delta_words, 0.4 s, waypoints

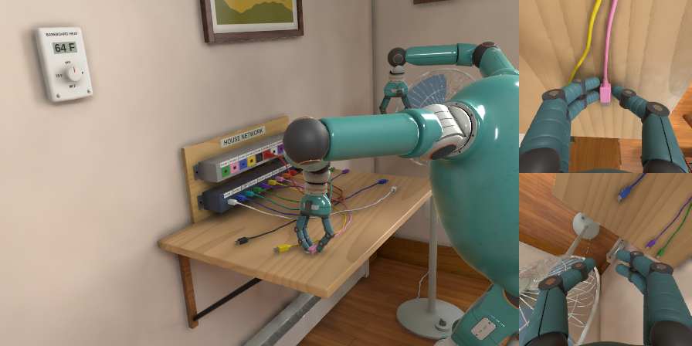R 503 319 1734, -1 99 12, -100 -2 5, 29, tips 0 -23 146, 12 23 147, -12 22 146. L 104 536 1117, -9 99 -7, 78 3 -62, 16, tips 0 17 144, 12 -16 146, -12 -16 146. Base. Camera 553, -2 27 96, 100 9 0

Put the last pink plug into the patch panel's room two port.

R right 0t500500500i500501500m500501500 L left 1 down 1 away 1 tipaway 0 open 2t500503501i500504501m500499501 B500500500
